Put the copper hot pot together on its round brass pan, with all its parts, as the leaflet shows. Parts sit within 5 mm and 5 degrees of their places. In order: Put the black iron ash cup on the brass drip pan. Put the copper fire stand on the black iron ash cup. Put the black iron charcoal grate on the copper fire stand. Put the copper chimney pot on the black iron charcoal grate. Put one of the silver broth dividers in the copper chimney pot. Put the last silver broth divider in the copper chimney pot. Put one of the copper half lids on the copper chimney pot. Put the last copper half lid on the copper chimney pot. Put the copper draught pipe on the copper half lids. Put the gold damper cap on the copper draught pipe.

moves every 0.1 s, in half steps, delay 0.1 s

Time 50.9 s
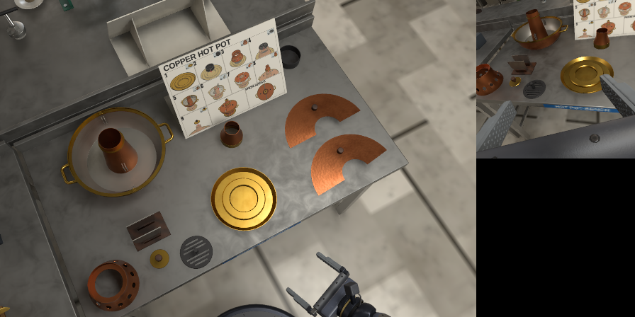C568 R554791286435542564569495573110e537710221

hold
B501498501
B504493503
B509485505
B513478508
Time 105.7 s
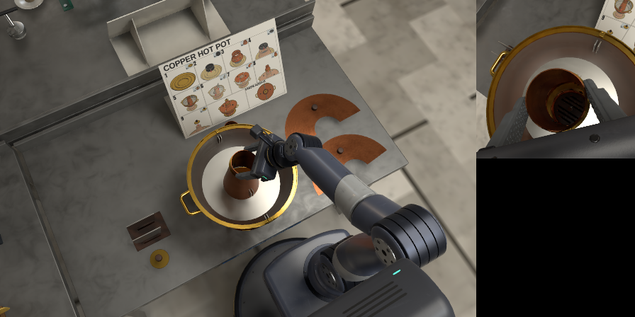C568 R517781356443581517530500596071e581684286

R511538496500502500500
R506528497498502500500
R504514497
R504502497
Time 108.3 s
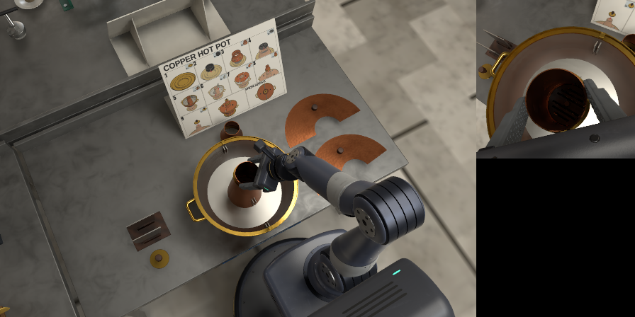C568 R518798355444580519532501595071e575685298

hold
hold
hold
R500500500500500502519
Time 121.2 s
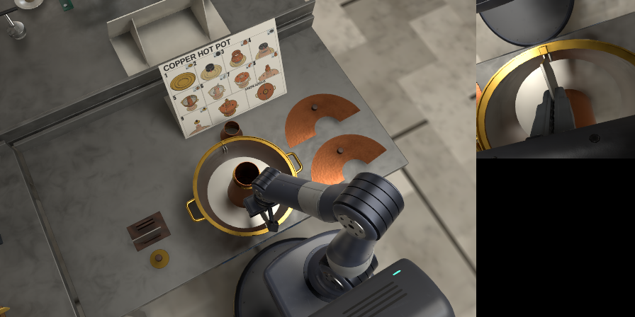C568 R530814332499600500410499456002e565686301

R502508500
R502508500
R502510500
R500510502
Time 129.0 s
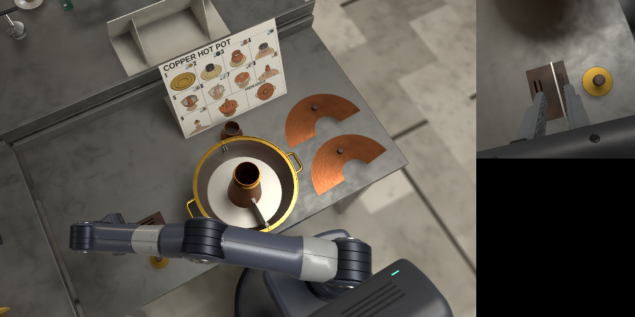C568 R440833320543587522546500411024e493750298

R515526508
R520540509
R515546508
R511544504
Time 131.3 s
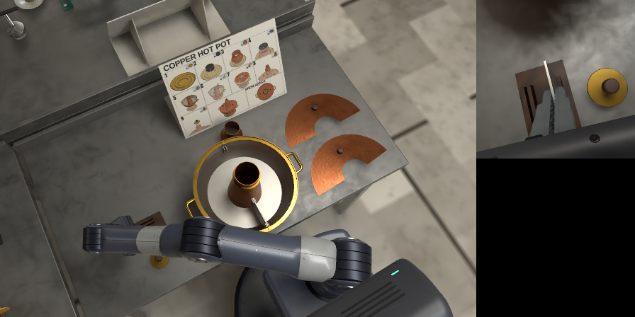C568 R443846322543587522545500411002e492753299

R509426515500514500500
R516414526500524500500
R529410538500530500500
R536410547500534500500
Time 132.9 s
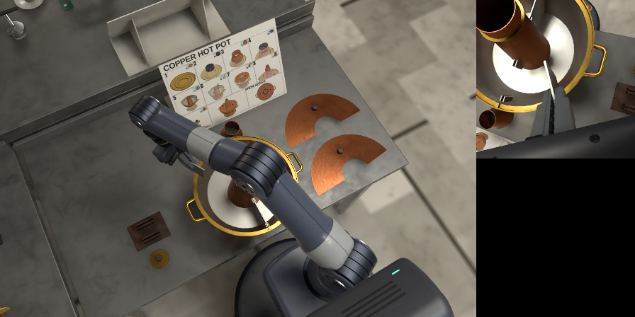C568 R484796364539587470440499420002e526718333

R576530552502546500500
R574534540502542500500
R569530527500538500500
R557526515500528500500
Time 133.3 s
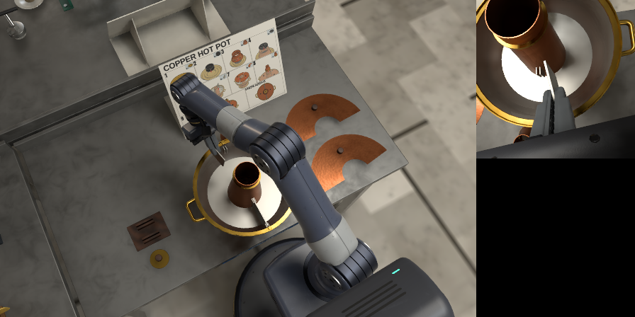C568 R499802374528587460419500441002e533717340

R539518505500518500500
R522510500500510500500
R510504498
hold
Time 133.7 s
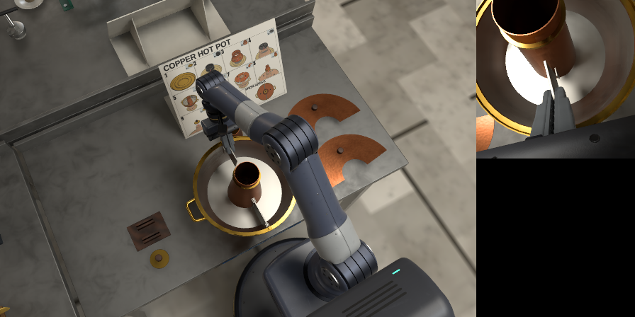C568 R508807376521587456410499456002e539715343

R504498499
hold
hold
R502498498
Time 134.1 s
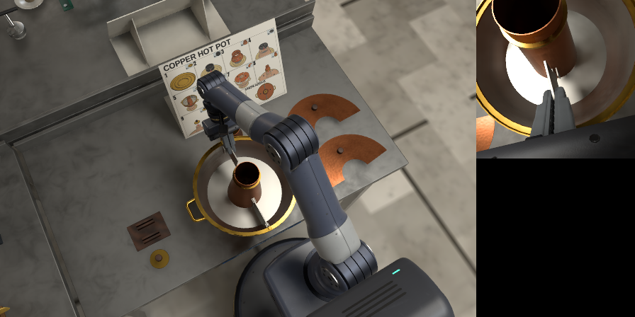C568 R508807376521587456411499455002e539715343

R502500498
R504504497
R504508497
R504508497
R502508498
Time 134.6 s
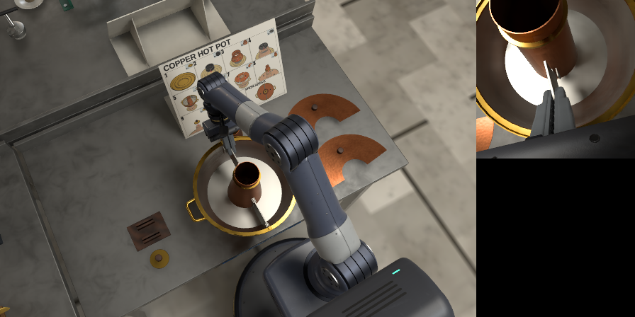C568 R508809376522587456411499455002e539715343

R502508498
R502508498
R504508499
R504508499
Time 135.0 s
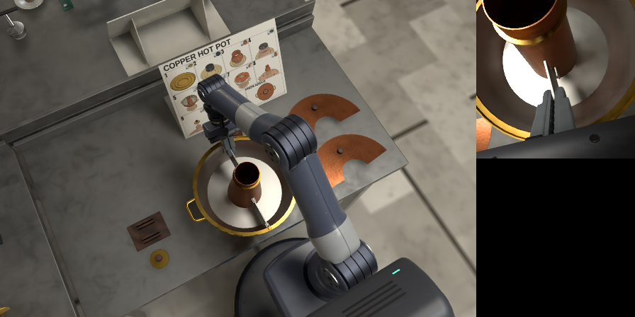C568 R508811375522587456411499455002e538716344

R502510498
R502510498
R504508497
R504508497
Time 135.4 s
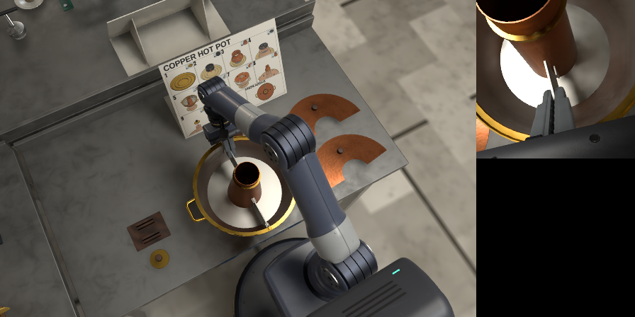C568 R508814375521587456411499455002e538717344

R502510500
R502510500
R502508498
R504508497
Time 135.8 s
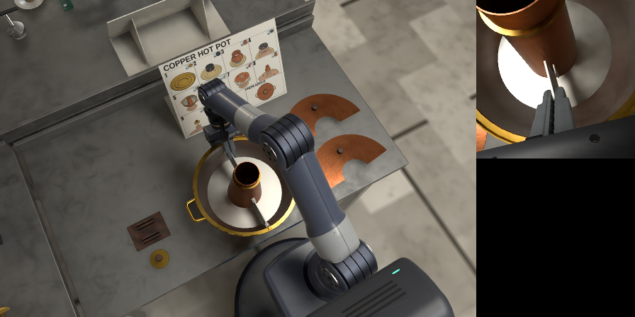C568 R508816375521587456410499455002e537719345

R504508497
R504508497
R502508498
R502508500
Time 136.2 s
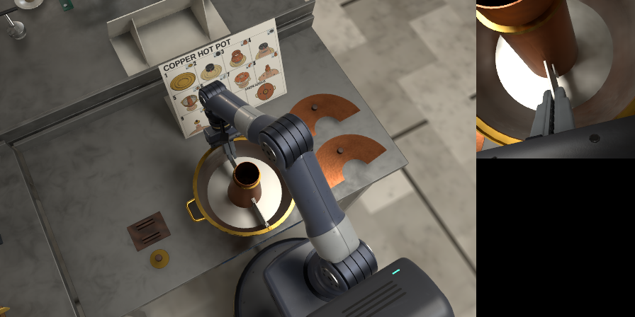C568 R509819375521587456410499455002e537719346

R502508500
R502510498
R504510497
R504508497
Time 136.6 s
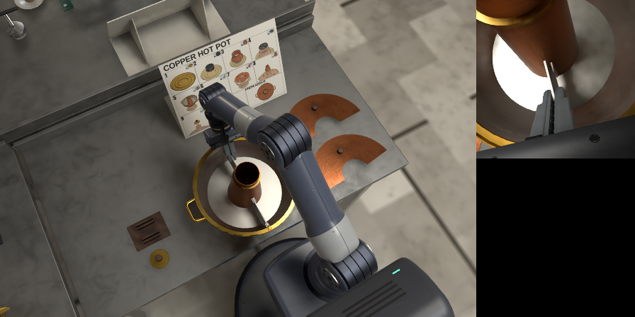C568 R509821375522587456410499455002e536721346

R502508500
R502508500
R502508498
R504508497
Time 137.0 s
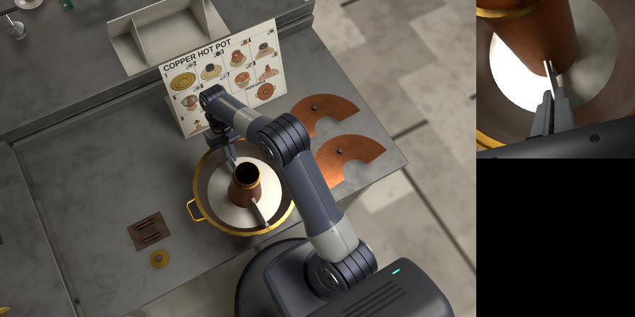C568 R509823375521587456410499455002e536721347

R504508497
R502508498
R502506498
R502502500
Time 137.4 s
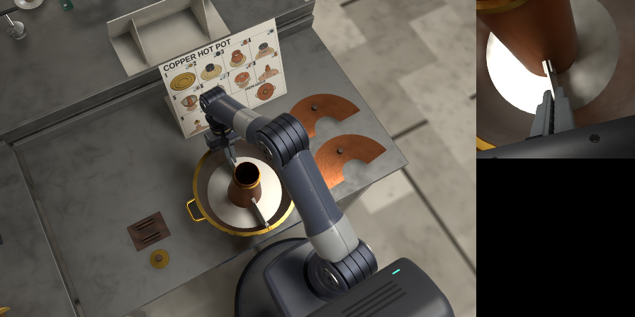C568 R509826374521587456410499455002e535722347

hold
hold
hold
R502498498500502500516
hold
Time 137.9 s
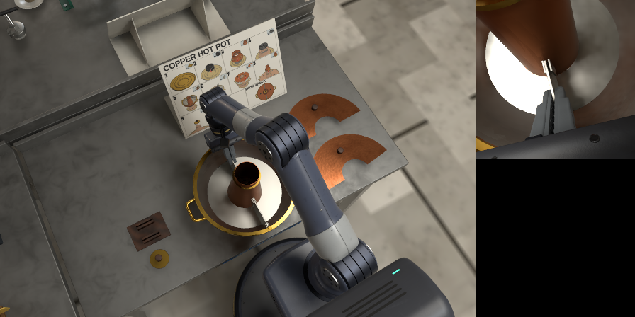C568 R509826375521587456410499456002e535723347

hold
hold
hold
hold
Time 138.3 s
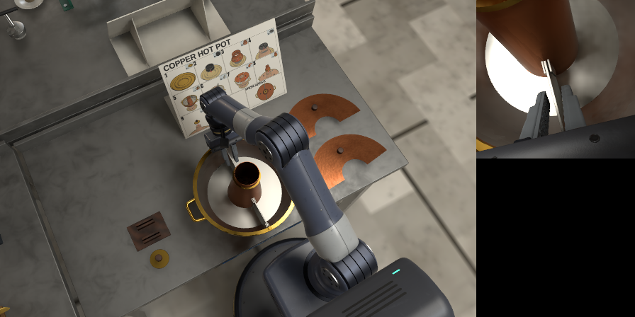C568 R509826374521587455410499456018e535723347

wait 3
R504496499
R502492500
R502480500
R502466500
R504454501500496500500
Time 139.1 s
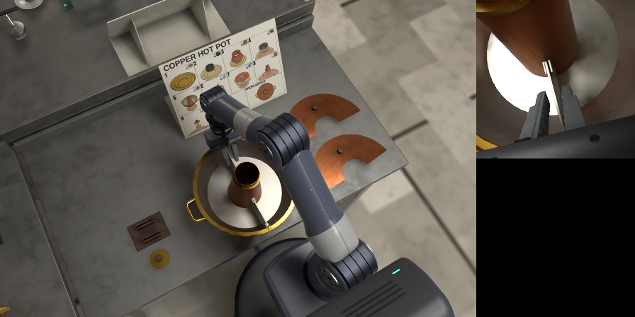C568 R509823375521587455410499456018e536721346

R507446507500492500503
R521448519500488500500
R536454532498482500504
R555464548498472500500
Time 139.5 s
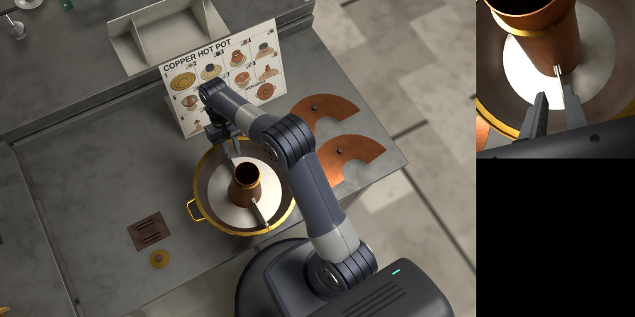C568 R512812378524587457414499450025e540717345

R569474559500466498504
R580486568500464498500
R586494575500462498504
R586506575499460496500
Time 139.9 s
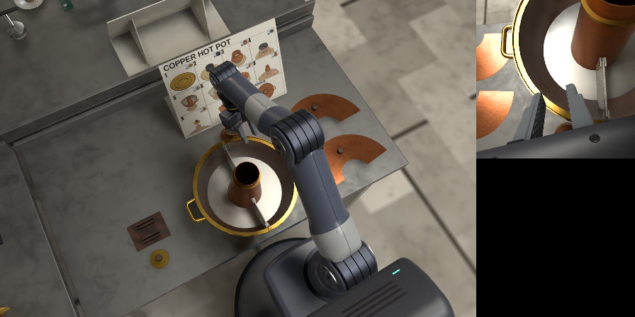C568 R527807391535587464429499429033e545718349

R585518573499460496504
R583532571499460496500
R581542570501460496504
R580548568501460496500
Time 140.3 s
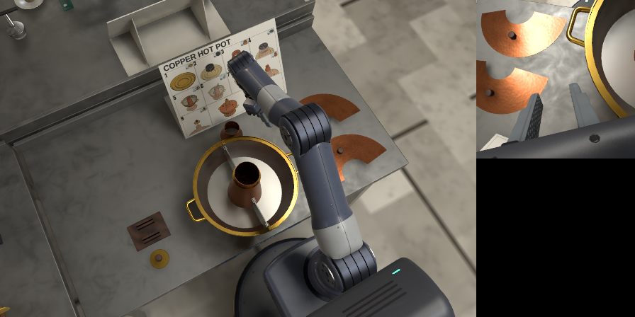C568 R546813408546585476453500412041e550723356

R578550564501460496503
R576552566501460496500
R576554566499460496500
R574554565499462496500
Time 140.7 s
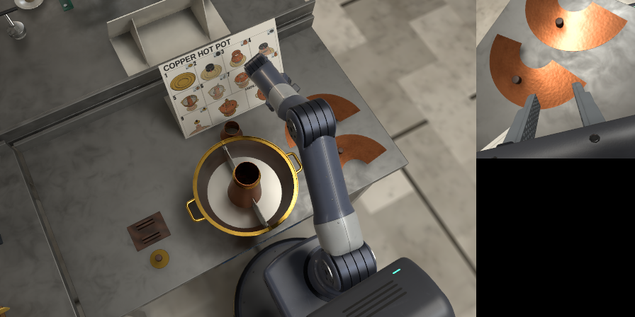C568 R561822421553584489478501403044e553727361

R571554561501462496500
R562552556502464498500
R553546548502470498500
R538536534502478498500
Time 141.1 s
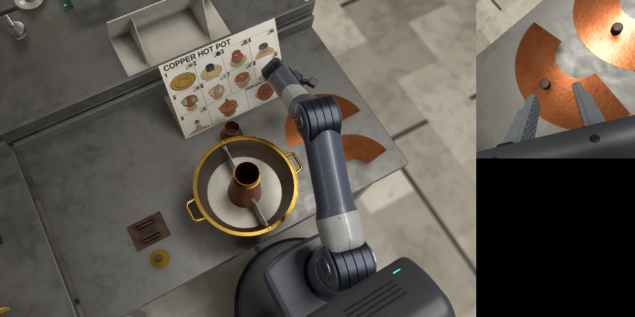C568 R578835436557582505508501400044e561737368

R524528520502486500500
R514516512502492500500
R507506505
R500502500
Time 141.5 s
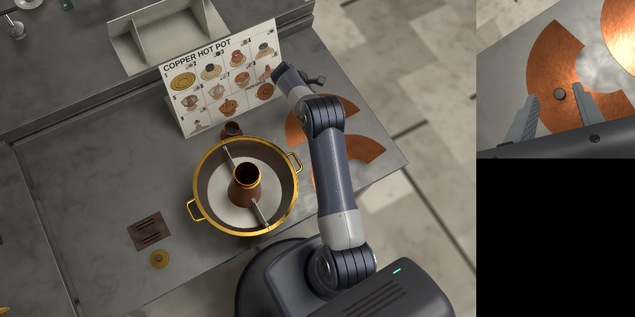C568 R583840440557581511517501402044e563739370

hold
hold
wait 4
R499500496
hold
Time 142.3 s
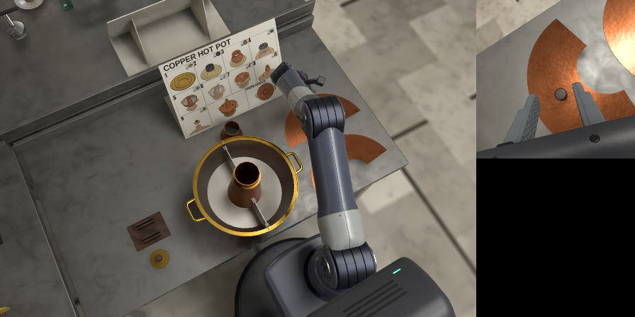C568 R583840440557581511517501402044e562739370

hold
hold
R504504499
R508510499
R512526500
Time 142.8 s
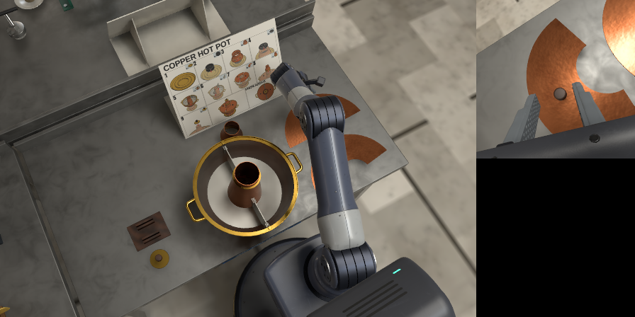C568 R583841440557581511517501402044e562740370

R516540501
R514546502
R510544500
R506538499
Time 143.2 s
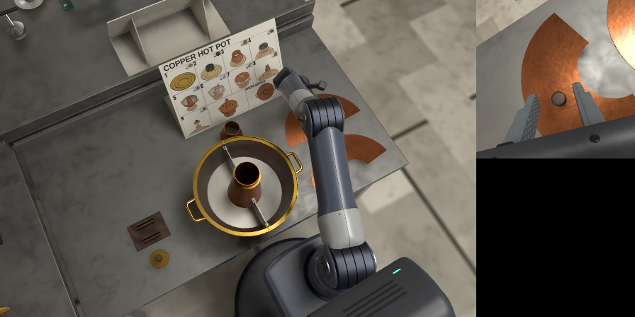C568 R586850440557581511517501401044e564747373

R502532500
R500520498
R500510498
hold
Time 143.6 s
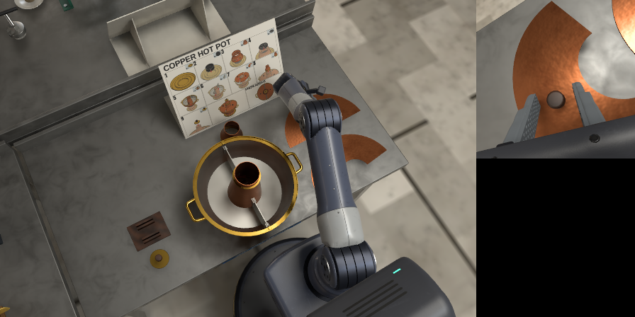C568 R586856440557581511517501401044e564751374

hold
R500498498500500500460
R500498498500500500460
R502498498500500500460
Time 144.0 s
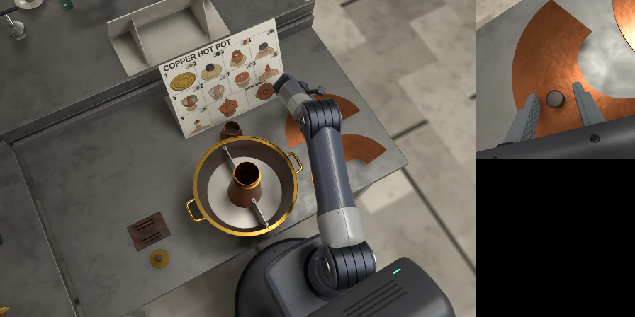C568 R586857440557581511517501402038e563751374

R502498498500500500467
hold
hold
hold
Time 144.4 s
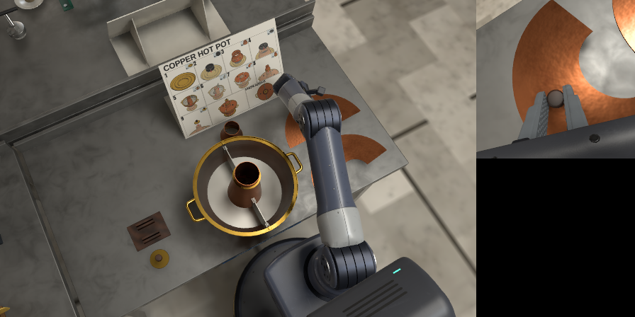C568 R586857440557581511517501402021e564751374

hold
R500496498
R500492498
R500478498
R496462499500496500500
R486440498500492500500
R473420496500488500500
